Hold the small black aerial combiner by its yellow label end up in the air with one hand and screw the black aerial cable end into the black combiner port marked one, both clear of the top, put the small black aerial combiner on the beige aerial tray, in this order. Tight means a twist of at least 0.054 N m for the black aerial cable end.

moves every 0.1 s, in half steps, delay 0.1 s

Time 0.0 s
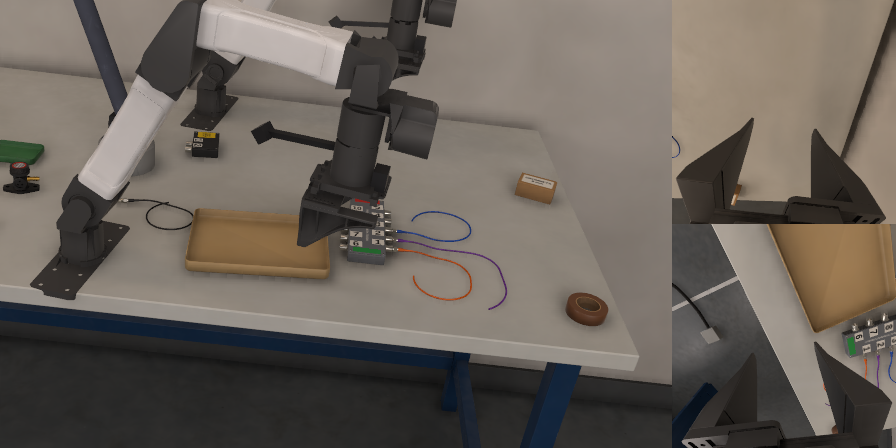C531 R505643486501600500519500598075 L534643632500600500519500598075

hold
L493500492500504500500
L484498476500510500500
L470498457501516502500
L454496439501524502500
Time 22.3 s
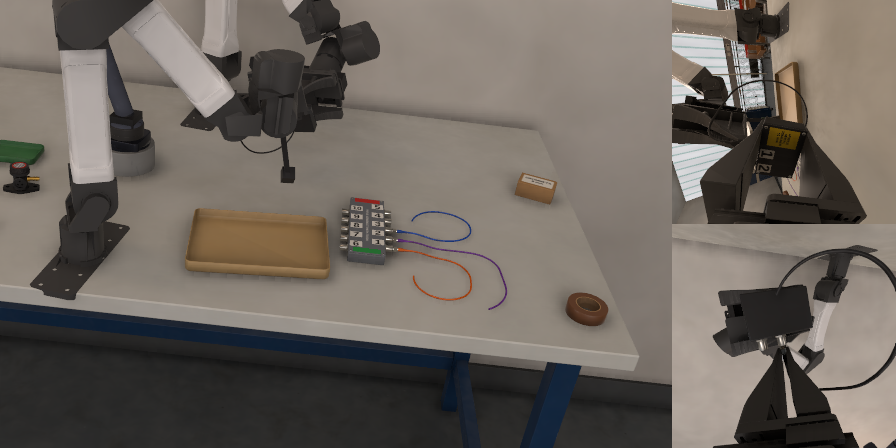C531 R490625574500498600408538501008 L488640575474539412527591532050

R500502500514536517500
R497500499517544520500
R497500499520548523500
R497500499520550525500
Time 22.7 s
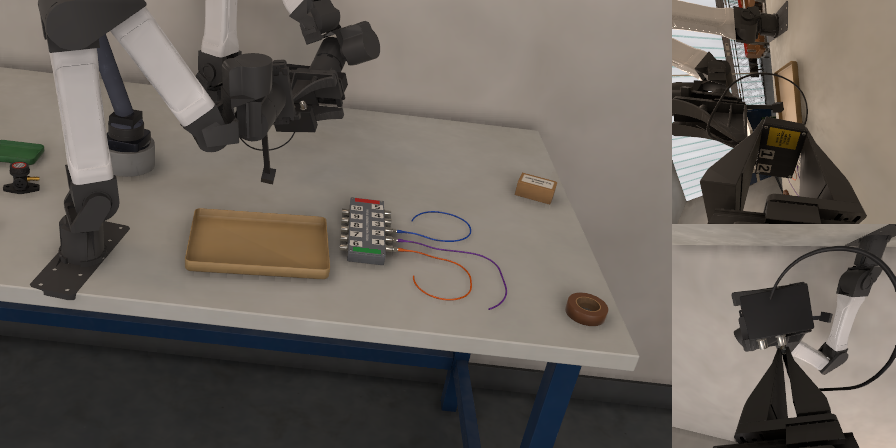C531 R490624573528488595408527530008 L488640575474539412527591532050

R497500499520550525500
R495502497519550526500
R495502497519548526500
R493500498518544524500
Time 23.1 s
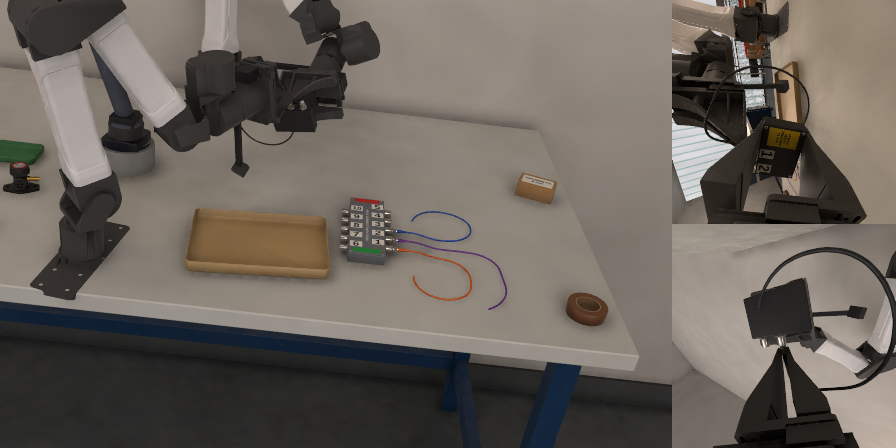C531 R490623573559483579421507561008 L488640575474539412527591532050

R493498498514534519500
R494496500511522513500
R494498500506512506500 L501496497
R496498501503504503500
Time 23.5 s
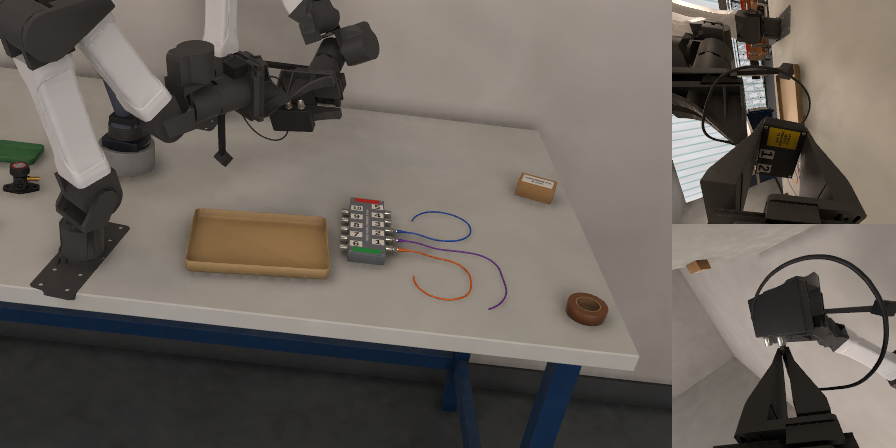C531 R489622573574483565433497575008 L488640575473538412526591531050

hold
hold
hold
R498498501503500501518
hold
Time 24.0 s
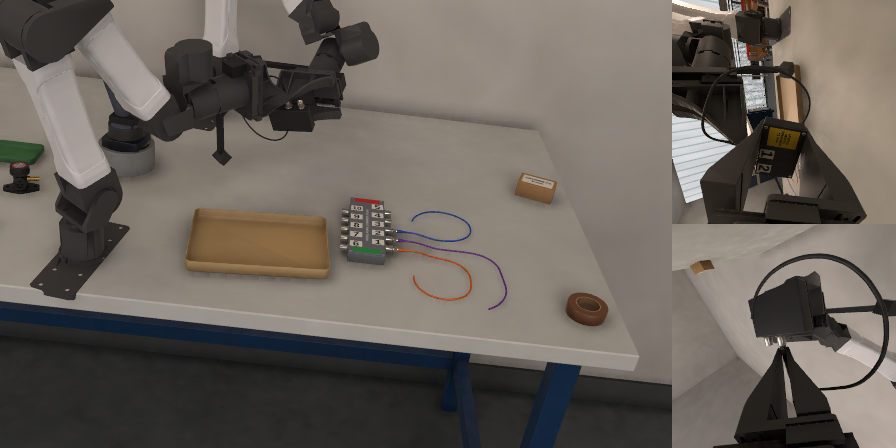C531 R489622573574483565434496575008 L488640575473538412526591531050

hold
hold
R503500501493496504500
R506500505480490510500
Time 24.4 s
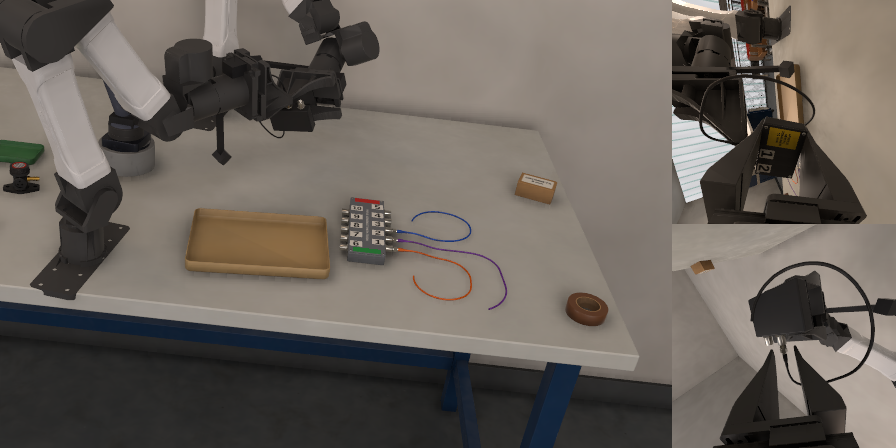C531 R489622573574485565433496575026 L488640575473538412526591531050

R507500508464482518500
R506500505448474522500
R505500503436466524500
R503504501429460522500
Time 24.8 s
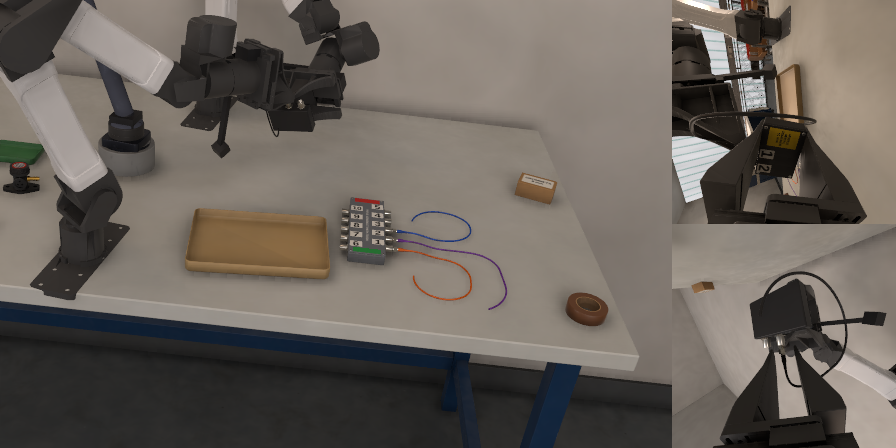C531 R491622574563515576422507563026 L488640575473538412526591531050

R501506502427456514500
R499506504426452504500
R499506503425450496500
R500506500427450489500
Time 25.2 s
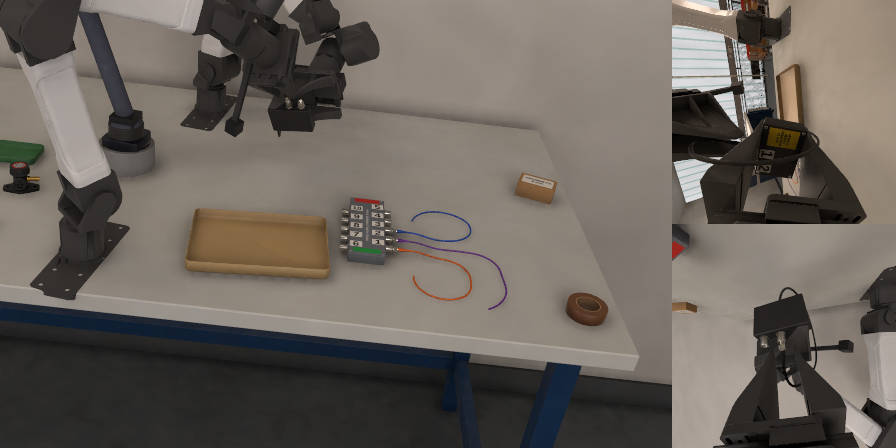C531 R491623575538555575408525529026 L488640575473538412526591531050

R497506499431448482500
R497506499433446475500
R496506499438442469500
R497504499442440464500
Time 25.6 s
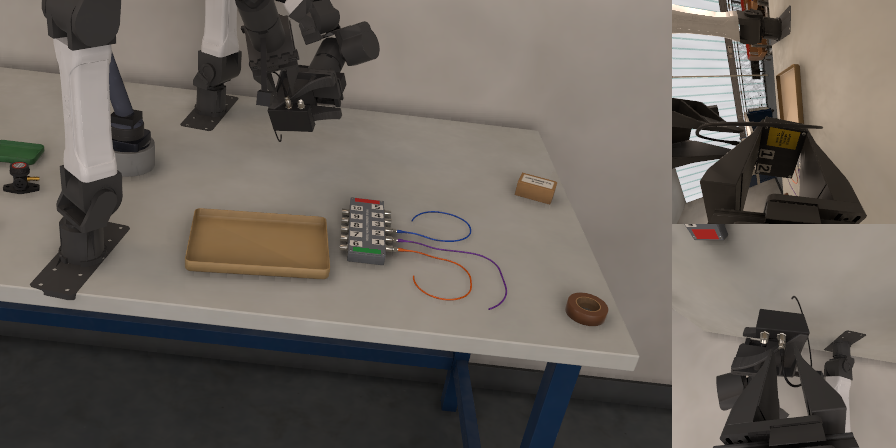C531 R490624575525579556411541482026 L488640575473538412526591531050

R496504499450438461500
R496502499454436460500
R497500497460434458500
R499498498463434457500
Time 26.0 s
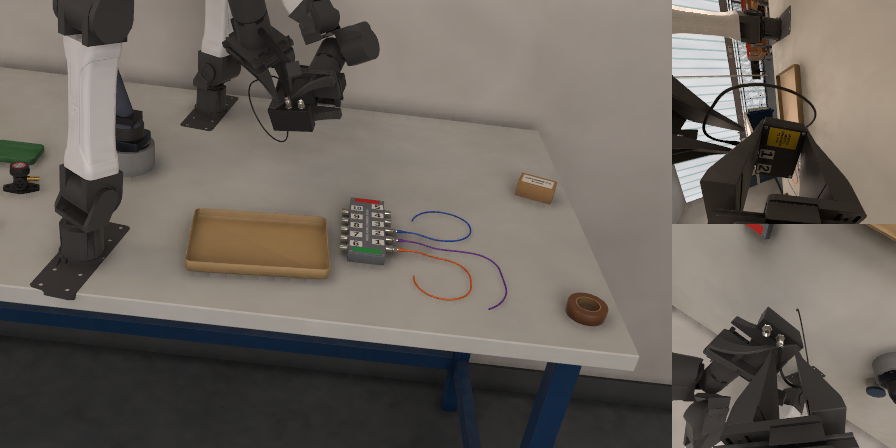C531 R490624575527587541440548436026 L488640575473538412526591531050

R499498498469438461500
R502498499478448469500
R502498499485460478500
R502500499489472487500
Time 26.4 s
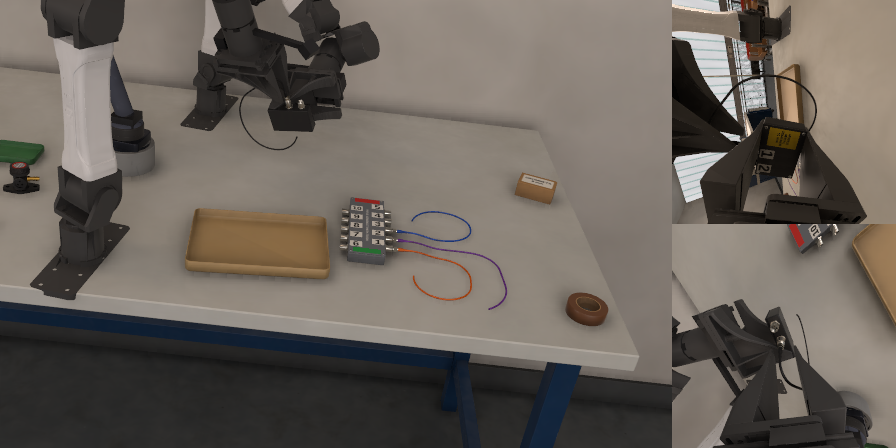C531 R490624575532588536476544414026 L488640575473538412526591531050

R501500497493484492500
hold
hold
hold
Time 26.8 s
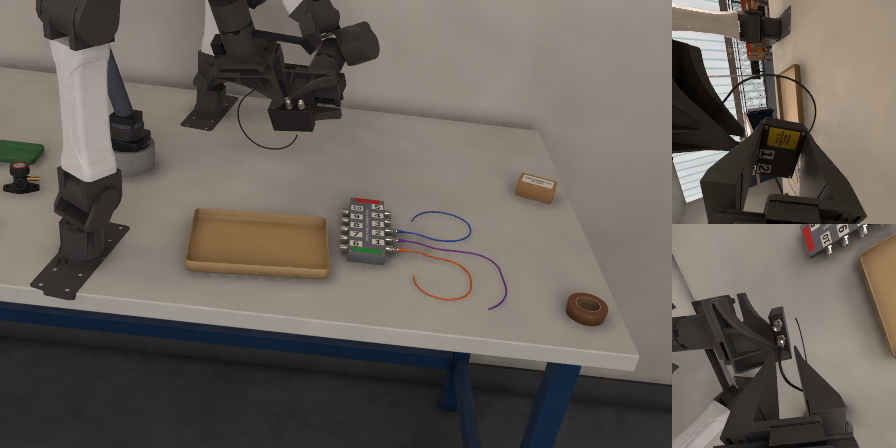C531 R490624574532588536484542411026 L488640575473538412526591531050

R503498501
hold
hold
R506502505499498498500
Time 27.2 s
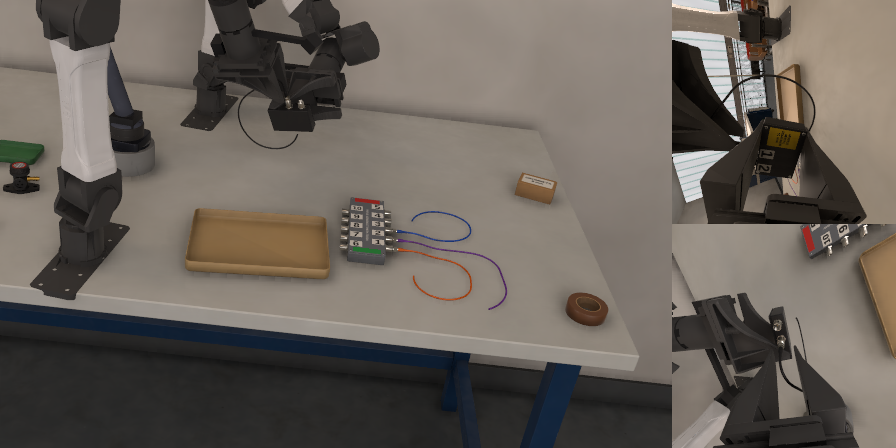C531 R490624574532588536484542411026 L488640575473538412526591531050

R511504507
R511506509499498498500
R509506508497500499481
hold
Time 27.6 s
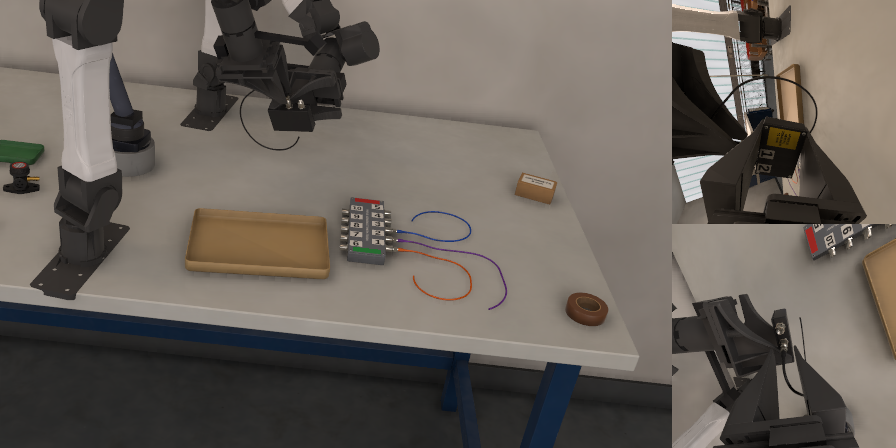C531 R491625576532588536485542410010 L488640575473538412526591531050

R505500503499500498500
R503498503501498497497
R503500503503506501500
R501500504516540516500
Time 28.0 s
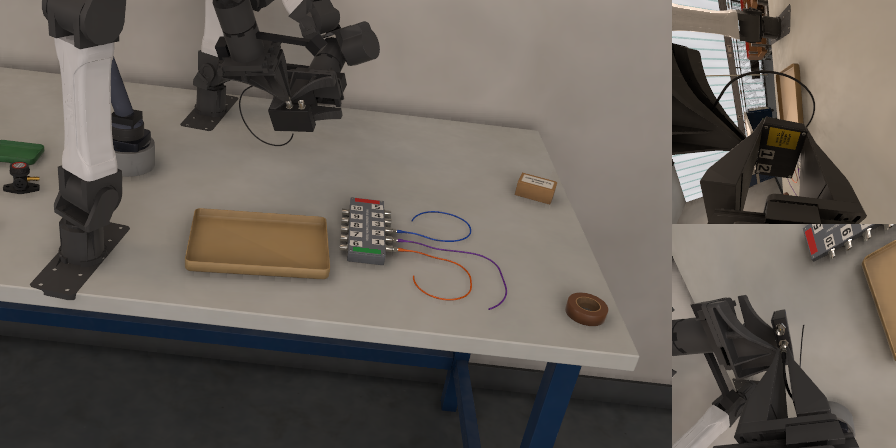C531 R491625576532588535484541410008 L488640575473538412526591532050

R501502502529580533500
R502502499538604542500
R502504499541612544500
R500504500542614546500
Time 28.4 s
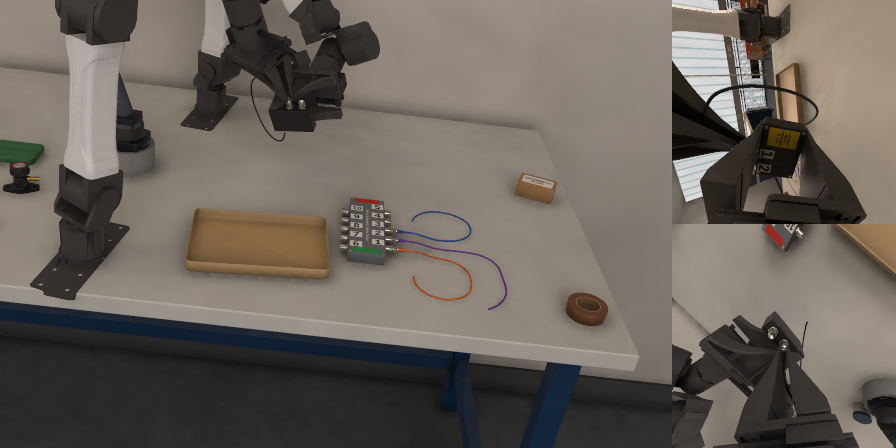C531 R492626576532588535429547447008 L488640575473538412526591532050

R500504500540614546500
R500502500540614546500
R499502498540614546500
R499502498542614546500
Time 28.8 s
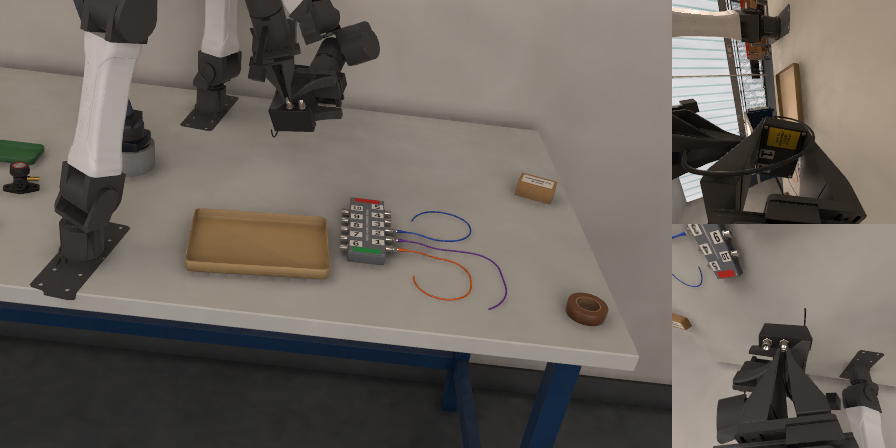C531 R492626576532588535406526522008 L488640575473538412527591532050

R497502499542614546500
R497500499542614546500
R499500498542614546500
R497500499542614546500
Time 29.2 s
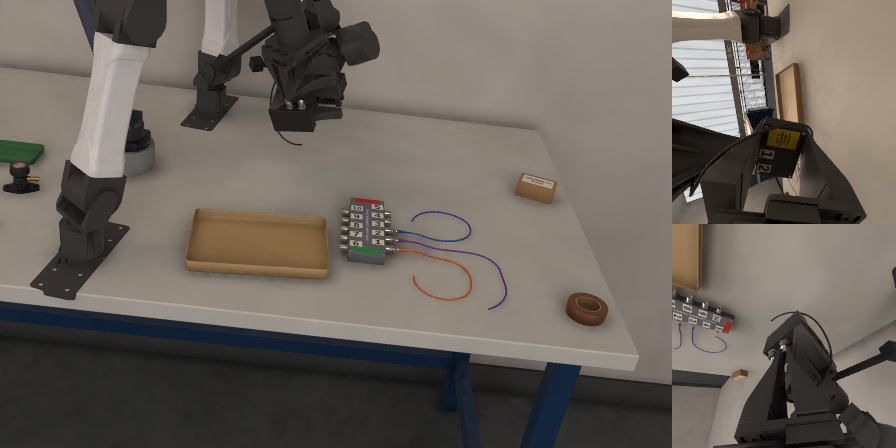C531 R493626575533588535445488583008 L488640575473538412527591532050

R497500499543614545500
R497500499543614545500
R497498499543612545500
R496498499543612545500
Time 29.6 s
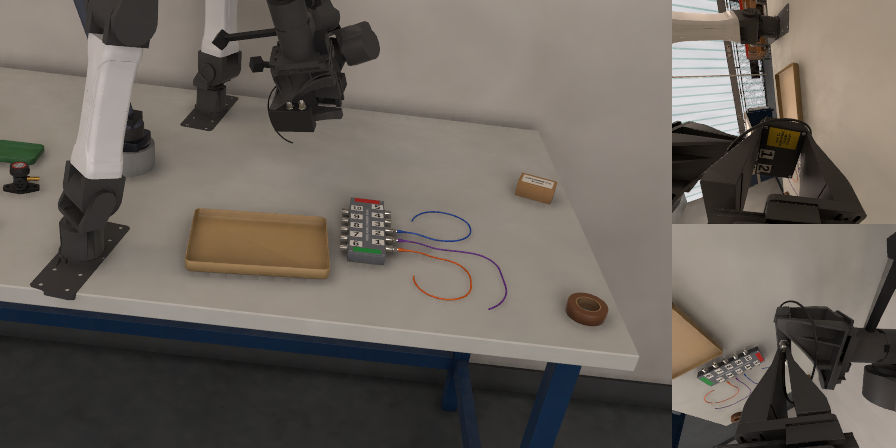C531 R492626575534587535521457588008 L488640575474539412527591532050

R496498501543612545500
R496498501543612545500
R496498501540604542500
R496498501528570529500
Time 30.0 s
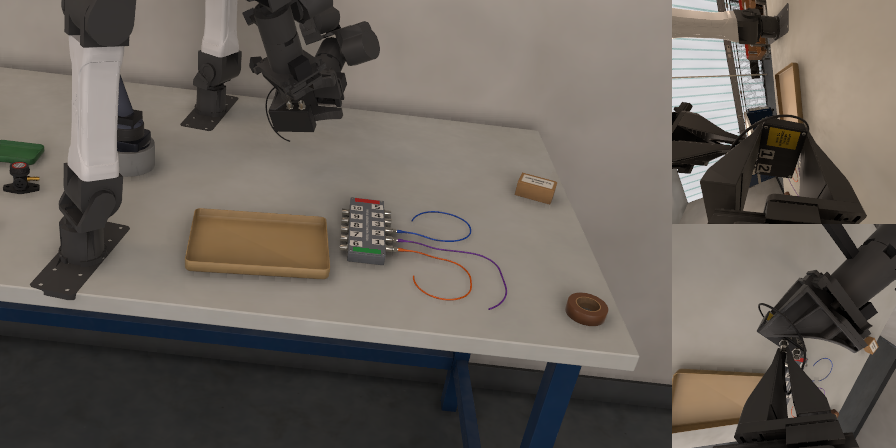C531 R492626575534588534582455536008 L488640575473539412527591532050

R497498503513532515500
hold
hold
R498500501502500499509
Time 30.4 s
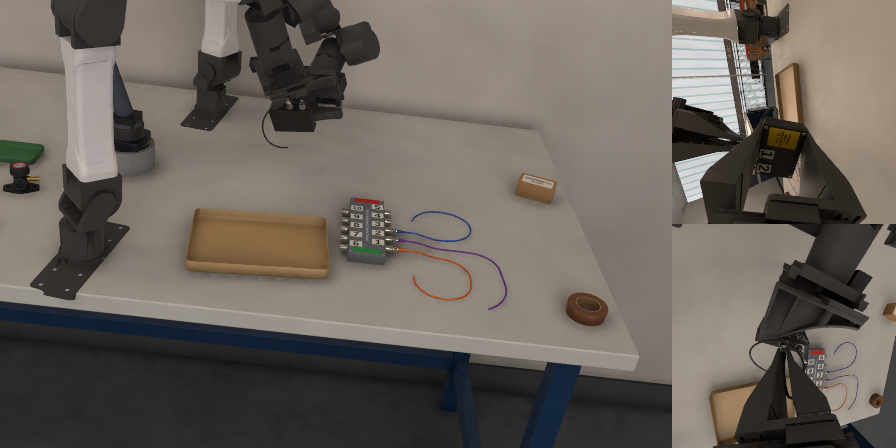C531 R492626575533588534588458521008 L488640575473539412527591531050

hold
hold
R499498503
R499498503500496500500
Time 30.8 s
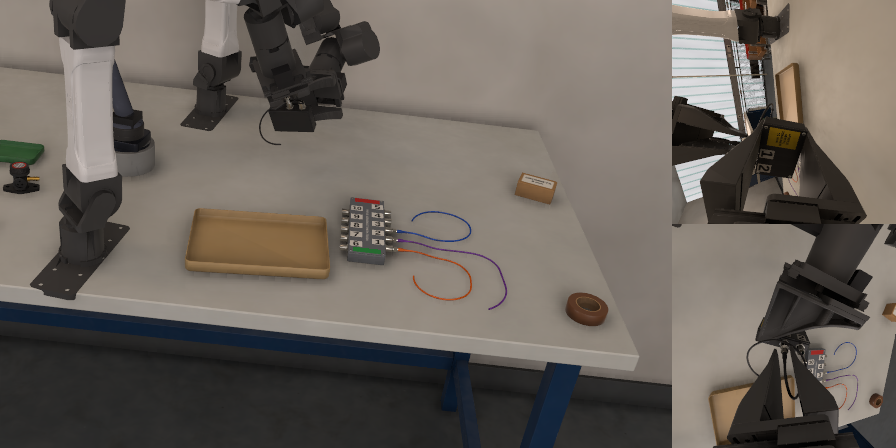C531 R492626575534588534588458521017 L488640575473539412527591532050

R499500503488466489500
R500504500473426473500
R500506500461398462500
R500504500457388457500
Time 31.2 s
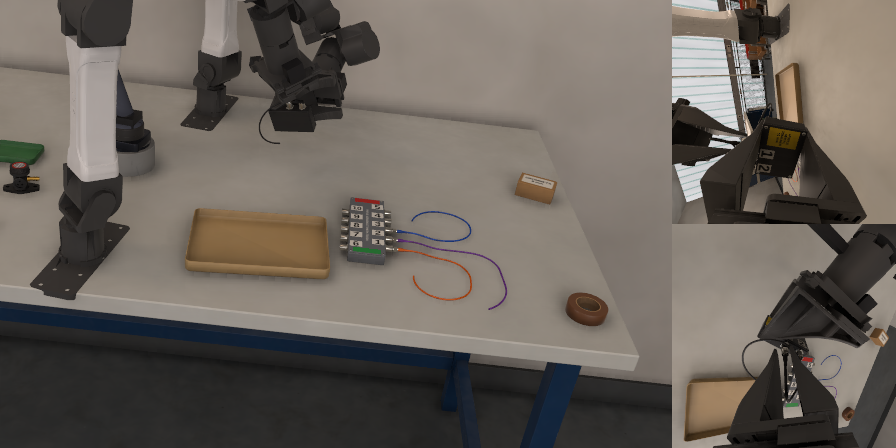C531 R492626575533588534566452558017 L488640575473539412527591532050

R502504499457386457500
R502502499457386457500
R502502499457386457500
R500502500457386457500
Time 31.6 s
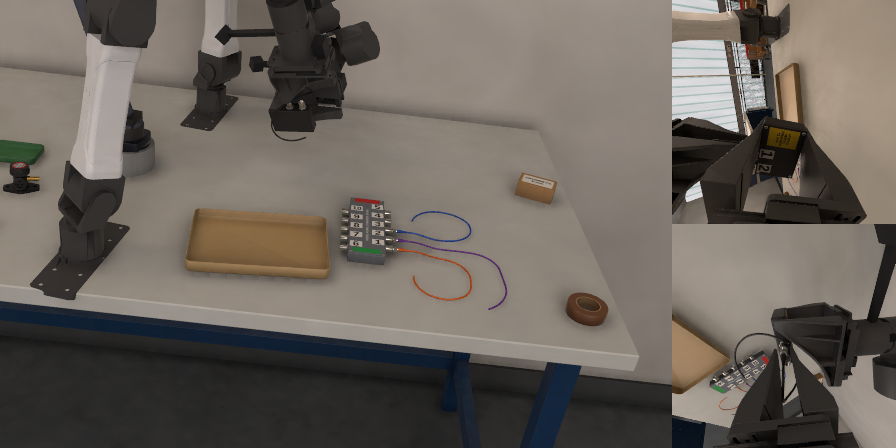C531 R492627575533588534494466594017 L488640575473539412527591532050

R500502500459388456500
R501500502459388456500
R499498503458386454500
R499498503458386454500
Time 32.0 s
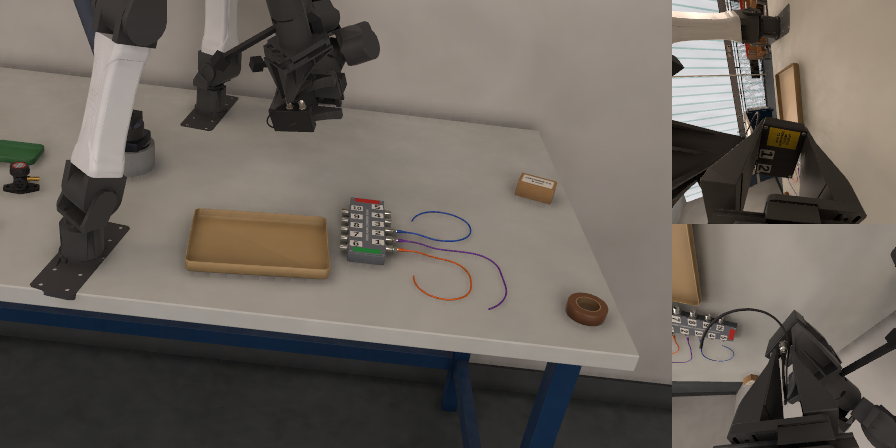C531 R492627576533588535426501567017 L488640575473539412527591532050

R499498503458386454500
R499496504458386454500
R499496504460388454500
R499496503460386454500
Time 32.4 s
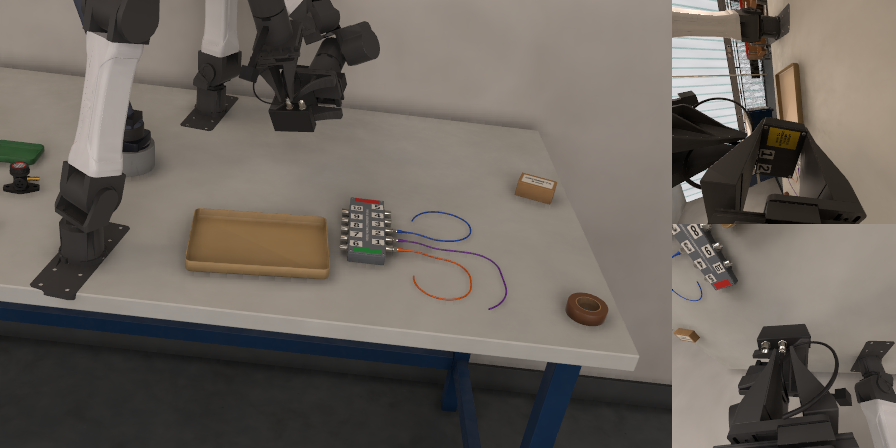C531 R492626576533588535407536496017 L488640575473539412527591532050

R499496503458386454500
R499496503458386454500
R501496502458386454500
R500496500461390456500
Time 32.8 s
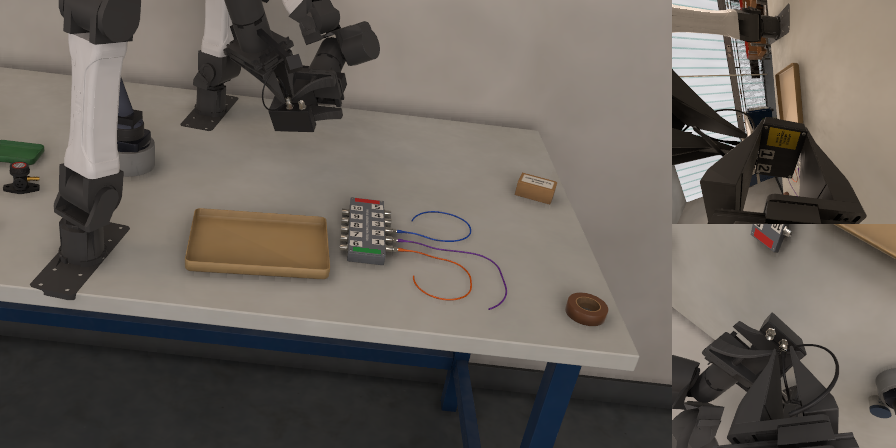C531 R492626576532588535450547428017 L488640575473539412527591532050

R498498501473420469500
R498500501486460483500
hold
hold
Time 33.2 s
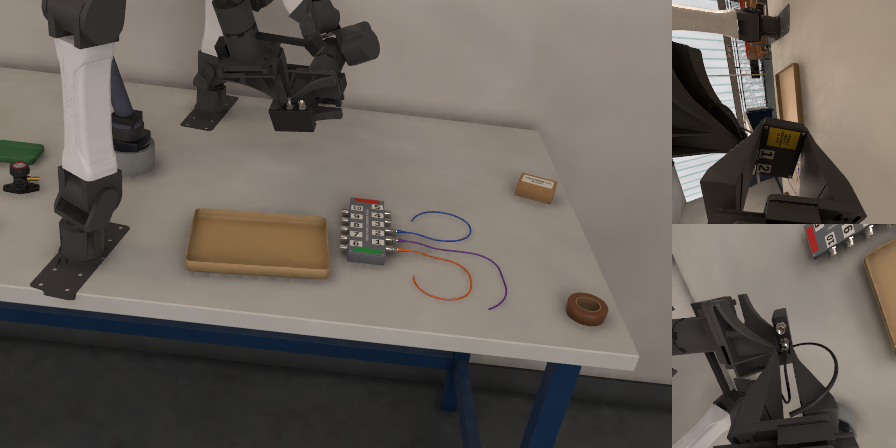C531 R491626576532588536485542410017 L488640575473539412527591532050

hold
R504500499502500499500
R506500500502500499492
R504500501502500499492
hold
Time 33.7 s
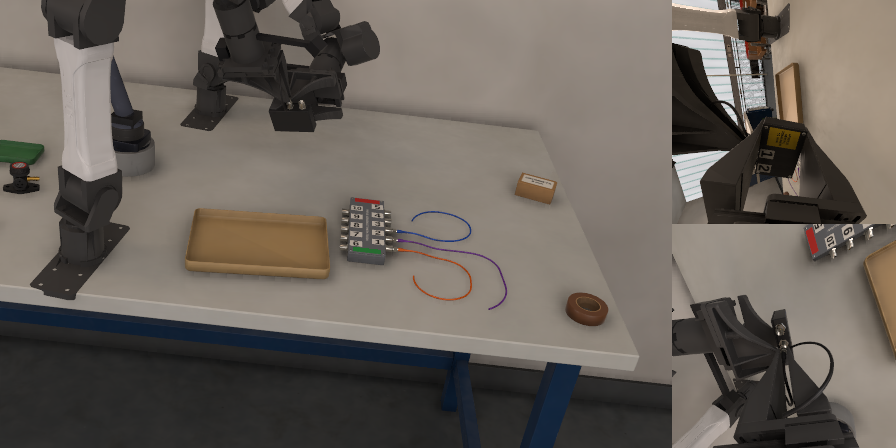C531 R492626576532588536485542411009 L488640575473539412526591532050

R501500504502500499497
hold
R503498501502500499497
R503498501504506501497
